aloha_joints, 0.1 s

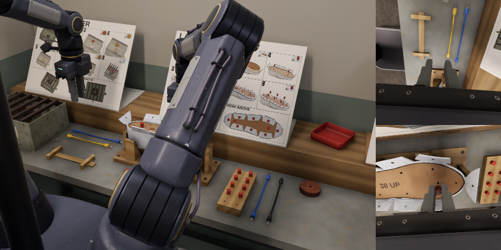R joints -9 47 18 81 -35 66 39, 527 -64 156, 0 0 -100, 1 -100 0, 11. L joints 0 25 -5 91 -20 64 -86, 485 288 200, 0 0 -100, 100 0 0, 22. Torso joints 523. Base. Camera -352 -447 689, 80 35 -49, 40 -91 1
[0.003, 0.437, -0.092, 1.586, -0.347, 1.111, -1.500, 0.20, -0.151, 0.814, 0.307, 1.411, -0.604, 1.156, 0.679, 0.10, 0.523, 0.000, 0.000, 0.000]

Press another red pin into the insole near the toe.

[0.003, 0.437, -0.092, 1.586, -0.347, 1.111, -1.500, 0.20, -0.150, 0.816, 0.306, 1.413, -0.605, 1.152, 0.680, 0.00, 0.523, 0.000, 0.000, 0.000]
